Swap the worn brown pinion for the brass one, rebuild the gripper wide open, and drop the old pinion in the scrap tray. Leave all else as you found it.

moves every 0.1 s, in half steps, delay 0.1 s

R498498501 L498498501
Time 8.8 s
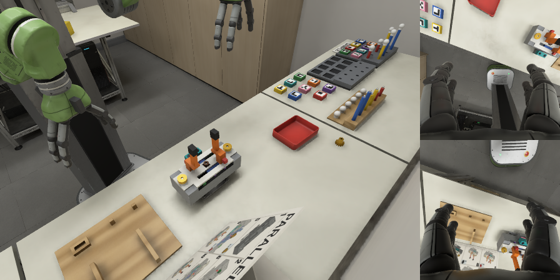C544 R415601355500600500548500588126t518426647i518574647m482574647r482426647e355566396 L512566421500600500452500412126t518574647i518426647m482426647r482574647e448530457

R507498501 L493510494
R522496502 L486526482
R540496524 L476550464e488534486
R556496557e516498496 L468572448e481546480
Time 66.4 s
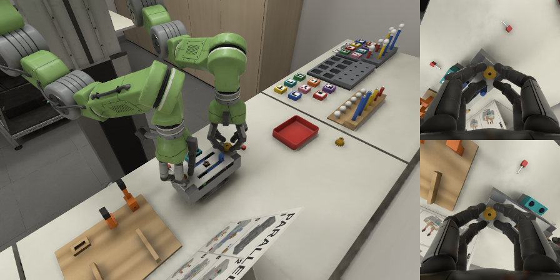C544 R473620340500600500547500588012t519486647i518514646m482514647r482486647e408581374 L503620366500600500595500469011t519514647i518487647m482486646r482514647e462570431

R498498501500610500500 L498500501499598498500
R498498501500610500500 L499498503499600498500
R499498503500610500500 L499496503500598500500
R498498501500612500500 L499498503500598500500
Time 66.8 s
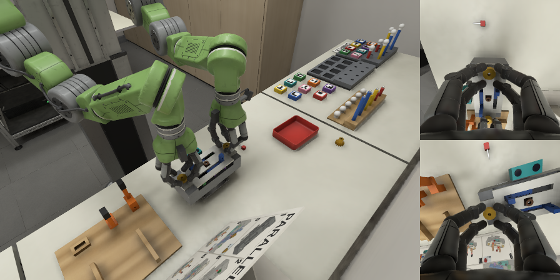C544 R473620340500600500596500529012t519486647i518514646m482514647r482486647e408583374 L503620366500600500552500415011t519514647i518487647m482486646r482514647e462567431

R498498501500612500500 L498500501499598498500
R498498501500612500500 L498500501499598498500e500478500
R496498502500612500500 L498498501500598500500
R496500502500606500500 L498498501500594500500
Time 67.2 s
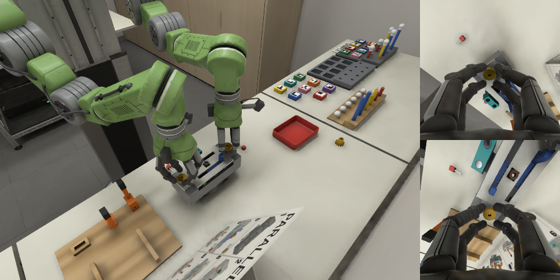C544 R473620340500600500588500452012t519486647i518514646m482514647r482486647e409585374 L503620366500600500485500401011t519514647i518487647m482486646r482514647e462563431

R498506501500582500500 L498506501499576498500
R498514501500554500500 L498514501499552498500
R498510501500526500500 L496512502500526500500
Re493486505 L498504501
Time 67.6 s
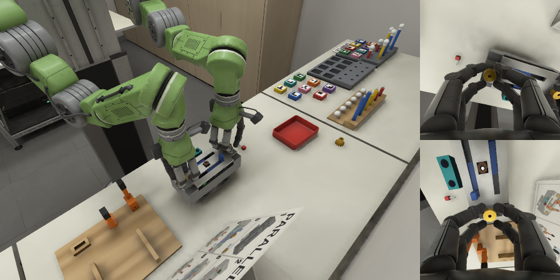C544 R473622340499600500552501415012t519486647i518514646m482514647r482486647e409586374 L503622366500600500441500419011t519514647i518487647m482486646r482514647e462562432

hold
Re493484505
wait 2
Rt500503500i500498500m500497500r500503500 Lt500497500i500503500m500502500r500497500
Rt500505500i500495500m500495500r500505500 Lt500495500i500505500m500504500r500495500
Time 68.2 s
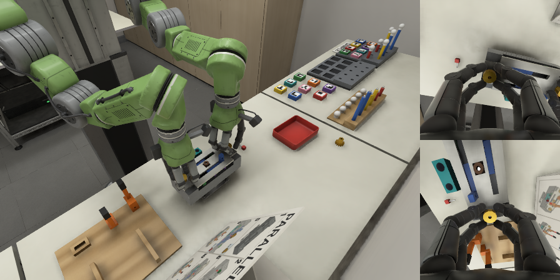C544 R473622340499600500551501414012t519486647i518514646m482514647r482486647e409586374 L503623366500600500440500420011t519514647i518487647m482486646r482514647e462562432

Rt500505500r500505500 Lt500495500i500505500m500505500r500495500
Rt500505500i500495500m500495500r500505500 Lt500495500i500506500m500505500r500495500
Rt500505500i500495500m500495500r500505500 Lt500495500i500506500m500505500r500495500
Ri500495500m500499500r500505500 Lt500496500m500506500r500499500
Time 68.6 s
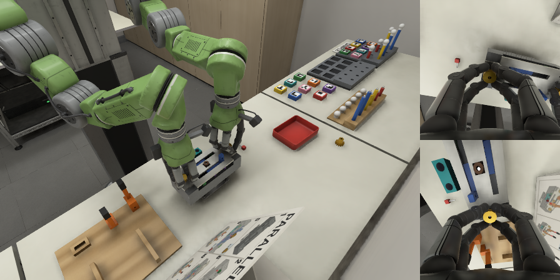C544 R473622340499600500551501414000t519493647i518508647m482509647r482491647e409586374 L503623366500600500440500420000t519507647i518493647m482490647r482509647e462562432

Rt500506497i500491496m500490496r500510496 Lt500497499i500505498m500505498r500495498
Rt500515493i500479489m500478489r500521489 Lt500497498i500506497m500505497r500494497
Rt500518490i500475485m500474485r500525485 Lt500495498i500508496m500506497r500492497
Rt499520488i500471482m500471482r500528482 Lt500486494i500520490m500519491r500480491
